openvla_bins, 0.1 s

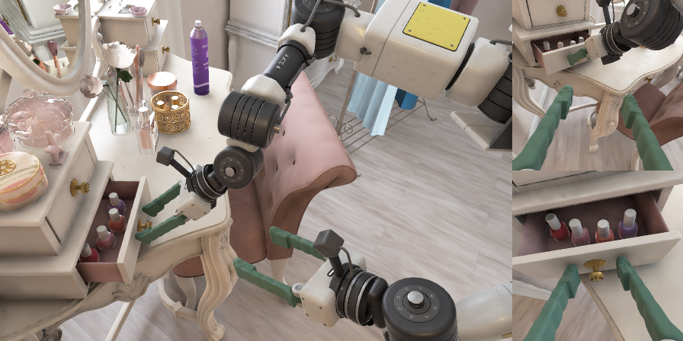R -220 108 697, -77 48 42, -4 -69 72, 54. L 9 134 551, -70 -15 70, 67 -47 57, 71. Camera 632, 6 -72 -69

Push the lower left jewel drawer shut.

116 128 127 128 128 128 111 128 128 128 128 128 128 145
